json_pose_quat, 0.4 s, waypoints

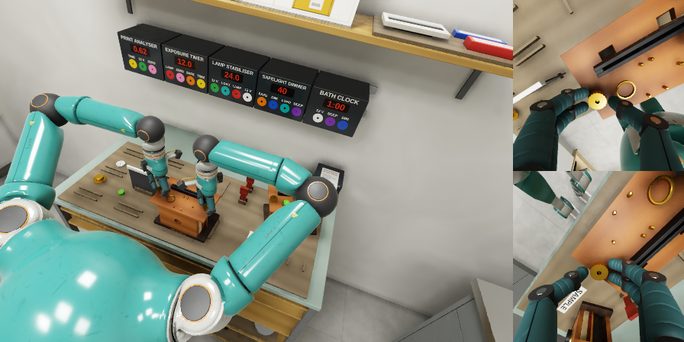R 384 -86 153, 1 0 -100, 73 68 0, 28, tips 0 -23 146, 12 22 147, -12 22 146. L 385 81 152, 0 0 -100, -55 -84 0, 27, tips 0 23 145, 12 -22 146, -12 -22 146. Base. Camera -101 -327 823, 72 15 -68, 32 -94 13
{"right": {"position": [0.384, -0.086, 0.153], "rotation": [0.004, 0.399, 0.917, 0.000], "gripper": 0.028, "thumb": [0.000, -0.023, 0.146], "index": [0.012, 0.022, 0.147], "middle": [-0.012, 0.022, 0.146]}, "left": {"position": [0.385, 0.081, 0.152], "rotation": [0.001, 0.959, -0.285, -0.001], "gripper": 0.027, "thumb": [0.000, 0.023, 0.145], "index": [0.012, -0.022, 0.146], "middle": [-0.012, -0.022, 0.146]}, "base": [0.000, 0.000, 0.000]}

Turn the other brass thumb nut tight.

{"right": {"position": [0.384, -0.087, 0.153], "rotation": [0.004, -0.001, 1.000, -0.001]}, "left": {"position": [0.387, 0.081, 0.151], "rotation": [0.001, 0.991, 0.134, -0.001], "thumb": [0.000, 0.021, 0.145]}}
